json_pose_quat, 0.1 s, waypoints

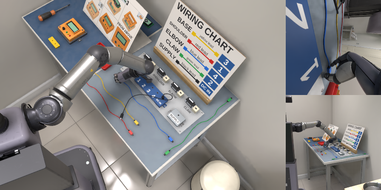R 283 -491 11, 63 17 -75, -27 96 0, 14, tips 12 20 104, 13 58 105, 5 37 62, -8 34 56. Base. Camera -395 -319 1286, 38 -18 -91, -38 -93 2
{"arm": {"position": [0.283, -0.491, 0.011], "rotation": [0.348, -0.128, 0.928, 0.045], "gripper": 0.014, "thumb": [0.012, 0.020, 0.104], "index": [0.013, 0.058, 0.105], "middle": [0.005, 0.037, 0.062], "ring": [-0.008, 0.034, 0.056]}, "base": [0.000, 0.000, 0.000]}

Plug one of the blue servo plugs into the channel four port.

{"arm": {"rotation": [0.343, -0.132, 0.929, 0.049], "gripper": 0.002, "thumb": [0.013, 0.031, 0.102], "index": [0.013, 0.047, 0.103], "middle": [0.005, 0.037, 0.060], "ring": [-0.008, 0.034, 0.054]}}
